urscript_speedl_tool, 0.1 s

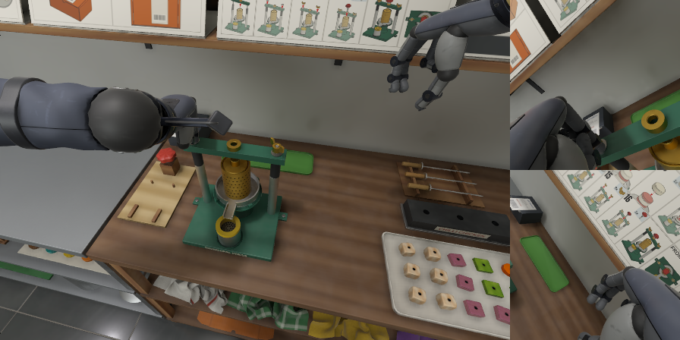R 241 192 345, -1 100 0, -23 0 97, 37, tips 15 21 125, 24 73 125, 6 72 125, -10 40 66, -21 39 60. L -126 318 388, 1 95 30, -3 30 -95, 0, tips 21 -44 80, 17 -48 124, 6 -44 74, -10 -40 66, -23 -39 59. Base. Camera 573, 0 73 68, 100 0 0

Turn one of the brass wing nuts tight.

speedl(in_tool([0.000, 0.000, 0.000, 0.00, 0.00, 0.00]), a=5) # right
rq_move(157) # right
set_thumb([0.000, 0.000, 0.000]) # right
set_index([0.000, 0.000, 0.000]) # right
set_middle([0.000, 0.000, 0.000]) # right
set_ring([0.000, 0.000, 0.000]) # right
set_little([0.000, 0.000, 0.000]) # right
speedl(in_tool([-0.083, -0.022, 0.009, 0.00, 0.00, 0.00]), a=5) # left
rq_move(255) # left
set_thumb([0.000, 0.000, 0.000]) # left
set_index([0.000, 0.000, 0.000]) # left
set_middle([0.000, 0.000, 0.000]) # left
set_ring([0.000, 0.000, 0.000]) # left
set_little([0.000, 0.000, 0.000]) # left
set_base([0.000, 0.000, 0.00])
